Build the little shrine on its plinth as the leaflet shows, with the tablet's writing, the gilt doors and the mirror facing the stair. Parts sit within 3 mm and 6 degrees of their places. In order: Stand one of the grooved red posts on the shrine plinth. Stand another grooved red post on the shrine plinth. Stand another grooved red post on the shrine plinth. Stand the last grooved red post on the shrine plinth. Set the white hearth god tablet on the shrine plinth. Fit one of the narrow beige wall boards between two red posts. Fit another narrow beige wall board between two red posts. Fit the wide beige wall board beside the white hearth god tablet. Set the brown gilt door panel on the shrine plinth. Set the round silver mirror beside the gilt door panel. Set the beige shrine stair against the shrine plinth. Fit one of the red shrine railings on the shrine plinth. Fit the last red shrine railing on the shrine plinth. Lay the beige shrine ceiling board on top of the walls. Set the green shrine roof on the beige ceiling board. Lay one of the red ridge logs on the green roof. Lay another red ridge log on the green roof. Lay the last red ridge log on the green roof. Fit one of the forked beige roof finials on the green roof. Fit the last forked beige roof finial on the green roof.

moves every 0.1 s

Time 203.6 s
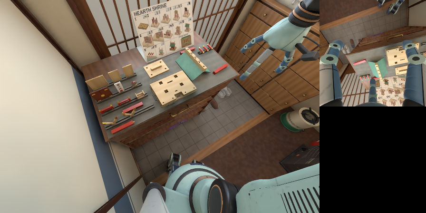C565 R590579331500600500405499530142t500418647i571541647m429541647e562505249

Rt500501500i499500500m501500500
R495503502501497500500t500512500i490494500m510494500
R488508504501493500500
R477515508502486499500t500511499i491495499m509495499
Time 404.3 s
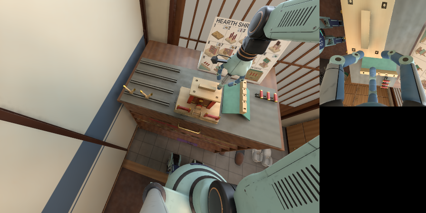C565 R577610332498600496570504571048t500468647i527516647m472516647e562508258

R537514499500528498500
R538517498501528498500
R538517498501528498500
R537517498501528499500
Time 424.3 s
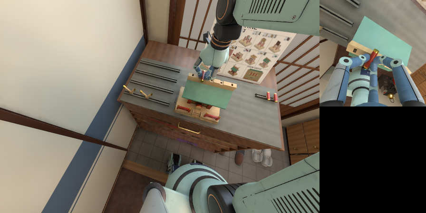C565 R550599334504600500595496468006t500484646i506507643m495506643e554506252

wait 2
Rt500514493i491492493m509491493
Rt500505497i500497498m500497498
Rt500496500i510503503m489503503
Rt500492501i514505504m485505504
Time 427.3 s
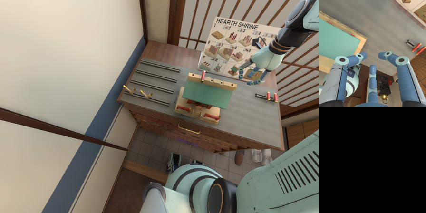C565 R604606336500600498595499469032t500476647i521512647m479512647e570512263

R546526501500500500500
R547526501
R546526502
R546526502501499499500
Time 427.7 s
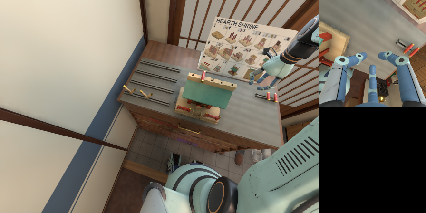C565 R624618336499600498595500469032t500476647i521512647m479512647e581520270

R546525502
R546525501501500500500
R546526501
R546526502501500499500
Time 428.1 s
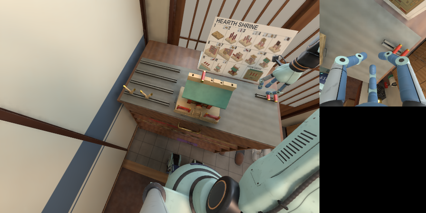C565 R644629337499600499595501469032t500476647i521512647m479512647e594531276

R547526502502500499500
R546525501
R539523501
R526518501
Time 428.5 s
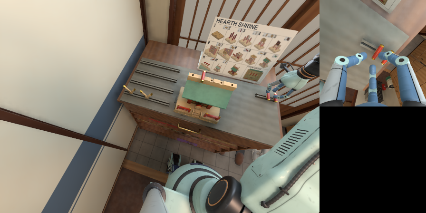C565 R663640338499600500595501469032t500476647i521512647m479512647e606546280

R513511501
hold
hold
hold
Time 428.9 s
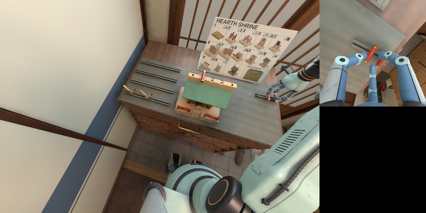C565 R667643338500600500595501469032t500476647i521512647m479512647e609549280

R500500501
hold
hold
hold
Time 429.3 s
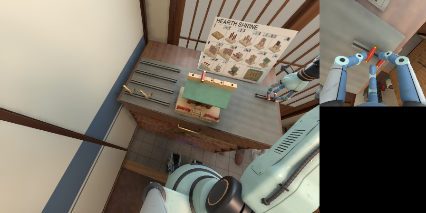C565 R667643338500600500595500469032t500476647i521512647m479512647e608549281

R500506500t500498500i502501500m498501500
R500513501501500500500
R500515501
R500512500
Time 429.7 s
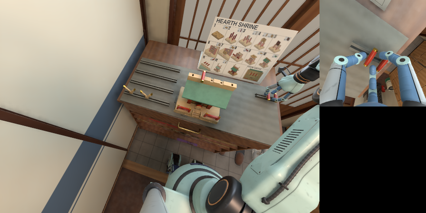C565 R667647338500600501595501469036t500474647i522513647m478513647e609551281

R500507500
hold
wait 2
Rt500506500i495497500m505497500
hold
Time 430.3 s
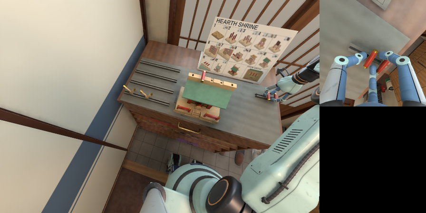C565 R667649338500600501595501469031t500477647i521512647m479512647e609552281

Rt500506500i495497500m505497500
Rt500506500i495497500m505497500
Rt500506500i495497500m505497500
Rt500506500i495497500m505497500
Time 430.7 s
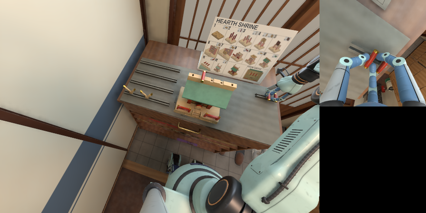C565 R667649338500600501595501469020t500483647i516509647m484509647e609552281

Rt500502499i498499499m502499499
Rt500507496i492494495m508495495
Rt500513492i485490490m515490490
Rt500518491i482488488m518488488
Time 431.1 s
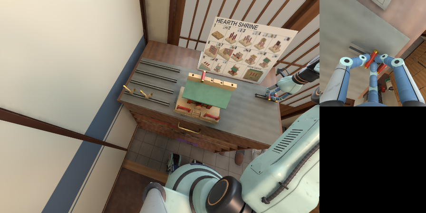C565 R667649338500600501595501469008t500485646i508507644m493507643e609552281

Rt500516492i485489490
hold
hold
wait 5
R500496500
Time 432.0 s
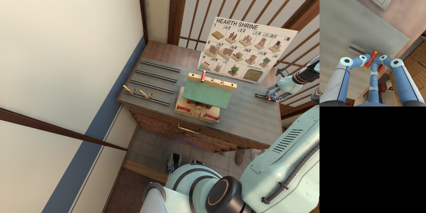C565 R667648338500600501595501469007t500485646i506508643m494508643e609552281

R500489500
R491481499
R476476498
R463472498499499500500
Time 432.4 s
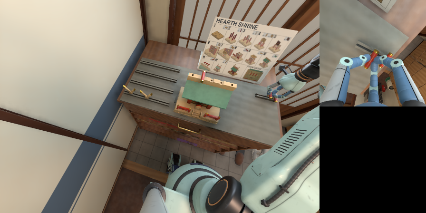C565 R662641338500600501595501469007t500485646i506508643m494508643e605545280

R456471497
R454471497
R453472497499501501500
R453471497498500501500
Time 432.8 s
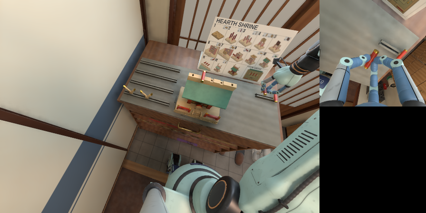C565 R642629337500600500595500469007t500485646i506508643m494508643e592529275

R453471497
R453471497499500500500
R452471496
R453471497
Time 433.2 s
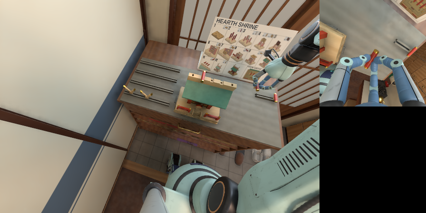C565 R622616335501600499595499470007t500485646i506508643m494508643e579517268

R454471497499500500500
R454472497
R453471497
R454472497
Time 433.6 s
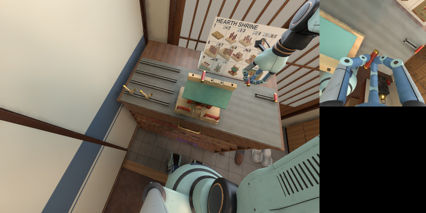C565 R604605334502600499595498470007t500485646i506508643m494508643e568510259

R453472497499501500500
R451477498
R448485498500500500500
R447491497
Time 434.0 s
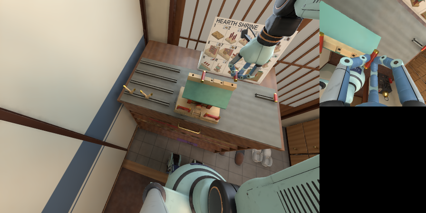C565 R580593332503600498595497469007t500485646i506508643m494508643e560505251

R446494497500500500500
R456499498
R472504499500500500500
R487506500
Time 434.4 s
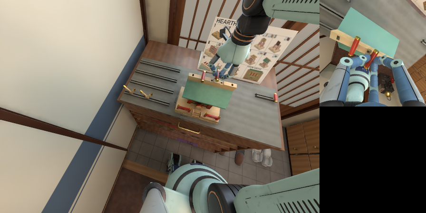C565 R561593331504600499595496469007t500485646i506508643m494508643e556504248

R495503500
hold
R500500500501500501500
hold
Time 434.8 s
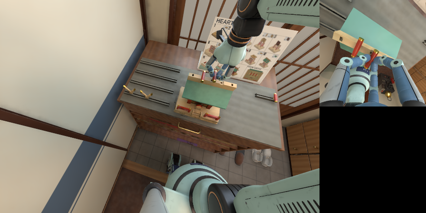C565 R560593331504600499595496469007t500485646i506508643m494508643e556504248

hold
R500501501500500498500
R499503502500501497500
R499504502500501497500
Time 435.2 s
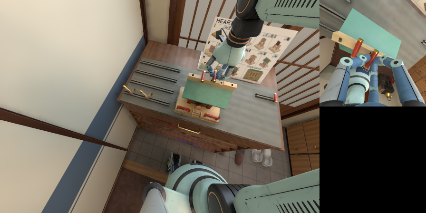C565 R560594331505600500595495469007t500485646i506508643m494508643e556504248

R500504501500500497500
R500504500501500498500
R500505500
R500505500500500499500
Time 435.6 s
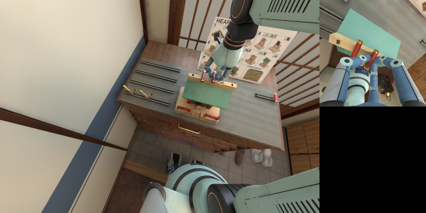C565 R560596331508600500594492468007t500485646i506508643m494508643e556504249

R500506500
R500507500
R500505500
R500503500
